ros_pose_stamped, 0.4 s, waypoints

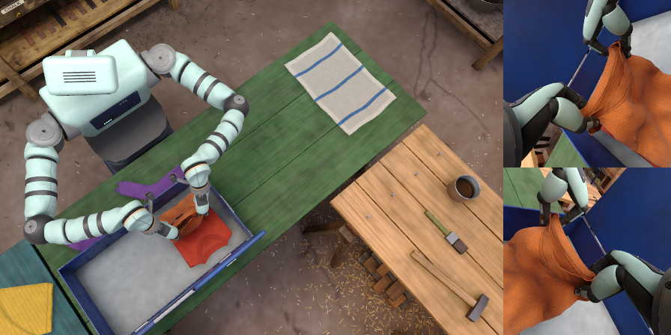R 586 -97 172, -9 0 -100, 91 41 -8, 3, tips 13 25 105, 18 40 105, 3 40 106. L 583 27 172, -9 0 -100, -91 41 8, 1, tips 13 -27 105, 18 -43 106, 3 -40 106. Base. Camera 886 -33 1470, -23 21 -95, 63 78 2
right_pose: {position: {x: 0.5865, y: -0.0971, z: 0.1722}, orientation: {x: -0.544, y: -0.838, z: 0.022, w: 0.037}}
right_gripper: {position: 0.0026}
right_thumb: {thumb_x: 0.0129, thumb_y: 0.0248, thumb_z: 0.1046}
right_index: {index_x: 0.0184, index_y: 0.0399, index_z: 0.1048}
right_middle: {middle_x: 0.0033, middle_y: 0.0402, middle_z: 0.1059}
left_pose: {position: {x: 0.5831, y: 0.0268, z: 0.1721}, orientation: {x: 0.544, y: -0.838, z: -0.024, w: 0.036}}
left_gripper: {position: 0.0014}
left_thumb: {thumb_x: 0.0134, thumb_y: -0.0271, thumb_z: 0.1046}
left_index: {index_x: 0.0182, index_y: -0.0427, index_z: 0.1057}
left_middle: {middle_x: 0.0026, middle_y: -0.0396, middle_z: 0.1058}
base: {forward: 0.0000, left: 0.0000, turn_left: 0.000}

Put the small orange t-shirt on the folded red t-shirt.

right_pose: {position: {x: 0.6430, y: -0.0989, z: 0.1134}, orientation: {x: -0.542, y: -0.832, z: 0.061, w: 0.098}}
right_gripper: {position: 0.0000}
right_thumb: {thumb_x: 0.0166, thumb_y: 0.0578, thumb_z: 0.0896}
right_index: {index_x: 0.0145, index_y: 0.0207, index_z: 0.0936}
right_middle: {middle_x: 0.0043, middle_y: 0.0294, middle_z: 0.0994}
left_pose: {position: {x: 0.6393, y: 0.0264, z: 0.1134}, orientation: {x: 0.541, y: -0.833, z: -0.065, w: 0.096}}
left_gripper: {position: 0.0000}
left_thumb: {thumb_x: 0.0163, thumb_y: -0.0584, thumb_z: 0.0895}
left_index: {index_x: 0.0149, index_y: -0.0210, index_z: 0.0937}
left_middle: {middle_x: 0.0047, middle_y: -0.0292, middle_z: 0.0991}
base: {forward: 0.0000, left: -0.0001, turn_left: 0.000}
